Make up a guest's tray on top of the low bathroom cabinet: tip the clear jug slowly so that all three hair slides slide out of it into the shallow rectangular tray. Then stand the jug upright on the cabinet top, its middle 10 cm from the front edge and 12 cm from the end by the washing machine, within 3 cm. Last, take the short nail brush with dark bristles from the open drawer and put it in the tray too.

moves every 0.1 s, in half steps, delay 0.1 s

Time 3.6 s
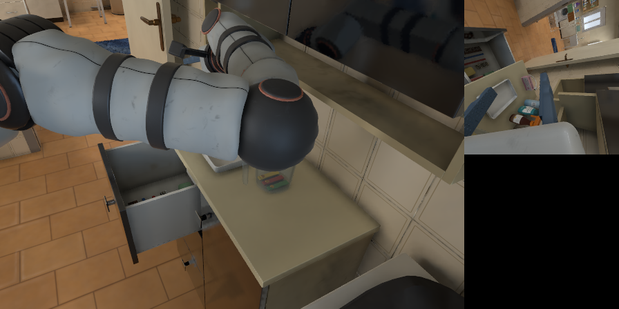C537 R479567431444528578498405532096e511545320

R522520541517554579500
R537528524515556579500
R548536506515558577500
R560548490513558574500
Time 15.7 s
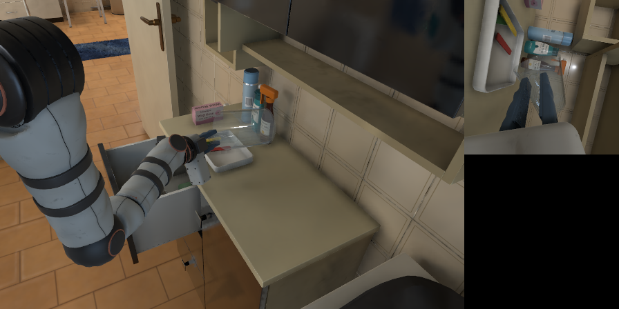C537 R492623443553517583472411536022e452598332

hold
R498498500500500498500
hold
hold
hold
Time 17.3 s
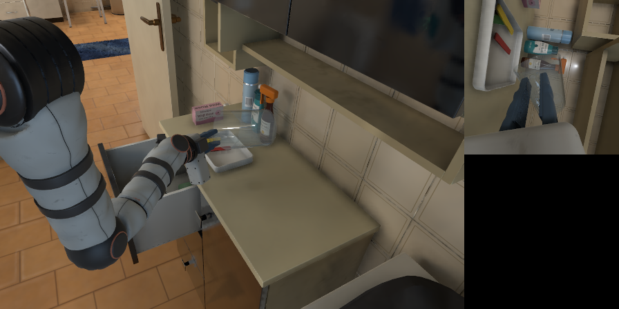C537 R494622442552517584480407531022e455598329

R519480481521500525500
R521482475521502525500
R523484469521502525500
R522482463521504525500
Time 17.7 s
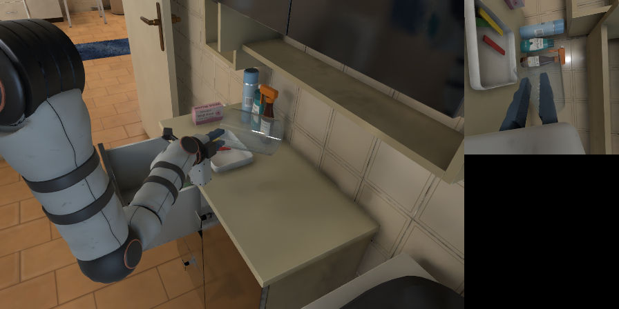C537 R499618436549514586501401516022e463596323

R522480459521506527500
R522476455521506527500
R524474453521506525500
R524472451523506525500
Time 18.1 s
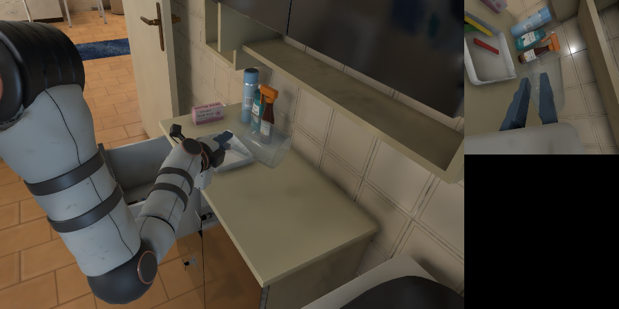C537 R504614427550512586521402502022e468593315

R524472449523508525500
R522472449523508523500
R522474449523508523500
R520478447523510523500
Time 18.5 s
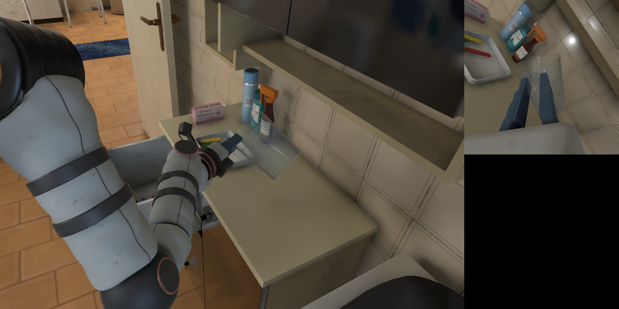C537 R509609415553508585539409485022e478584305

R520480445525510523500
R520482445525510523500
R518484445525510523500
R516488447527510521500
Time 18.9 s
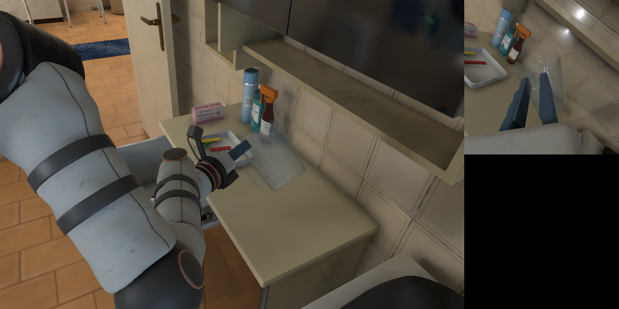C537 R514605403557505582555423466022e486573298

R516490447527510521500
R516492447525510521500
R514496451525510521500
R512502453527510521500
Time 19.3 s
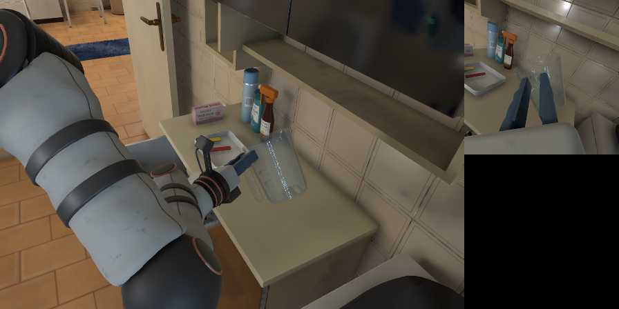C537 R517603391562500579564442449022e491564294

R510508456529508521500
R508512460529508521500
R506516462527508519500
R505520466527508519500
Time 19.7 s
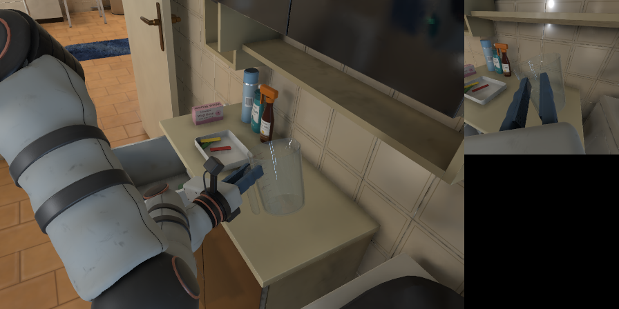C537 R519605382567494574568466435022e486564289

R503524472527506521500
R503526478525506519500
R501528482523506517500
R499530488516504511500
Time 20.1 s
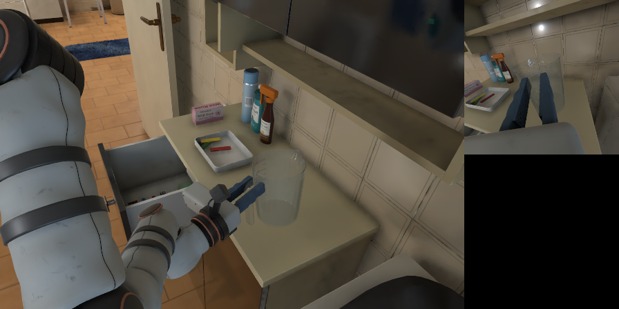C537 R520611375571490569569490428022e474571286

R500528492510502508500
R500526498
R500524500
R498516502
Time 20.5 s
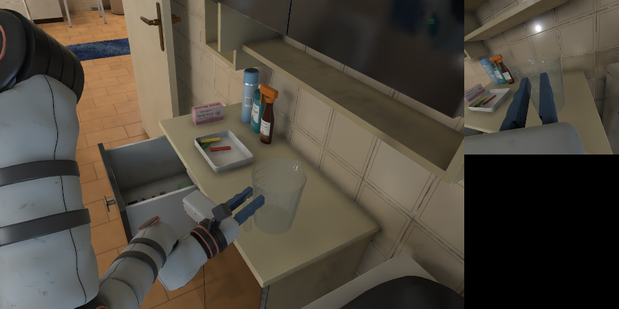C537 R520618374573489568568499427022e464578288

R498510502500500502520
hold
R498500502
hold
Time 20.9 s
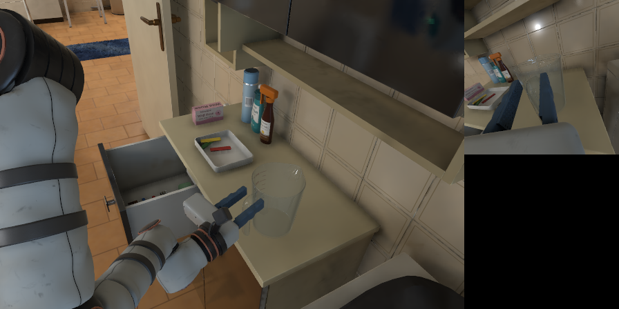C537 R520619374573490568568500427042e463579288

hold
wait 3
R500502504
hold
hold
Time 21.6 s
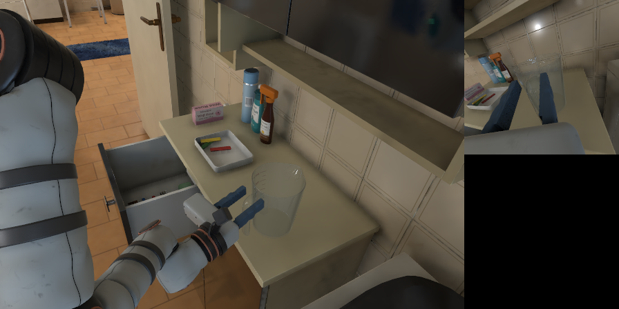C537 R521619374573490568568500427042e463579289

hold
R494498494500500498505
R487498485500500498516
R473492469
R460486456500500500508
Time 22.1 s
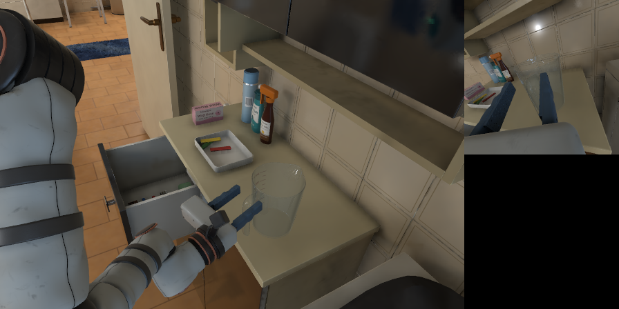C537 R518619370573489568568499427058e460577286

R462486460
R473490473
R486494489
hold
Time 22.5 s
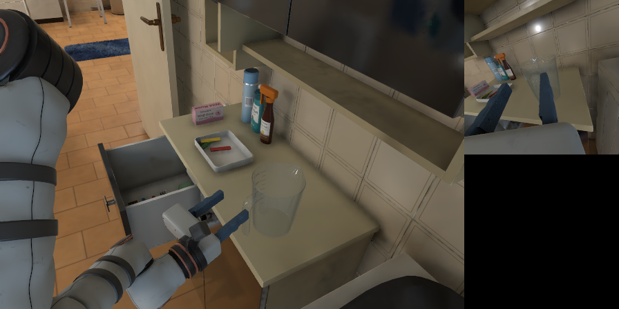C537 R511616363573489568568499427063e455573281

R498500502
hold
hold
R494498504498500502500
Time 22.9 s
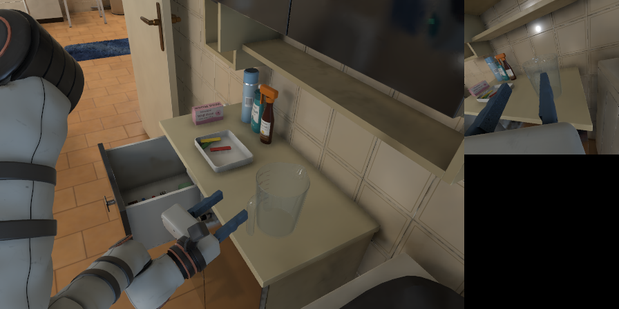C537 R511616363573489568568499427063e455573281

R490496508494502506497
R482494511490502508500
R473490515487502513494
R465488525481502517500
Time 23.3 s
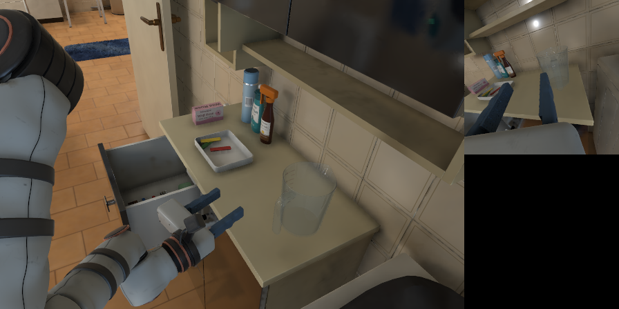C537 R509615364574497567567499426057e455571280

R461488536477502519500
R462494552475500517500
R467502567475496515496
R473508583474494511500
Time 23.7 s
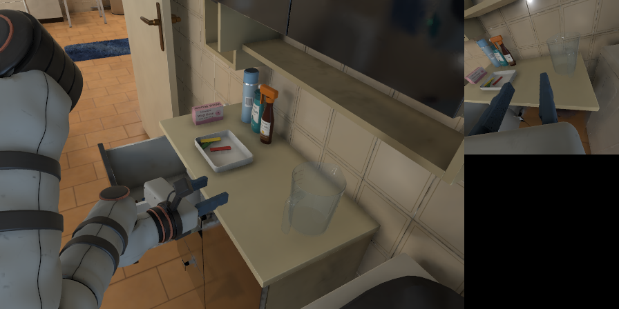C537 R501613373574518565566495425053e460568278

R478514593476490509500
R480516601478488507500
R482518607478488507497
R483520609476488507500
